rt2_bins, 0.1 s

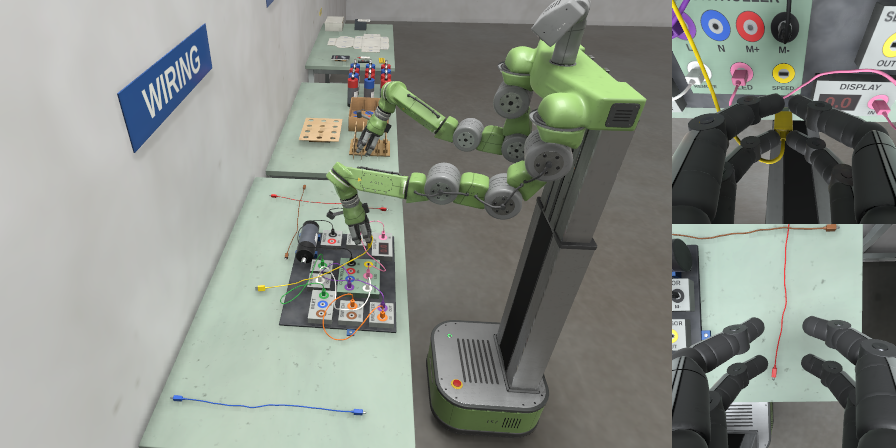R 569 -338 1068, 41 0 -91, 0 -100 0, 30, tips 18 -23 147, 18 23 146, -18 23 147, -18 -23 147. L 551 75 943, -31 0 -95, -1 -100 0, 2, tips 18 11 143, 18 -8 144, -18 -11 147, -18 10 147. Base. Camera 550 1335 1925, 6 -80 -59, -100 -8 0

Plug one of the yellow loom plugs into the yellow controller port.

0 128 128 128 128 128 128 194 128 128 128 128 128 128 128 128 128 128 128 128 134 128 122 128 128 128 255 128 119 123 128 140 120 128 140 120 128 117 120 128 128 128
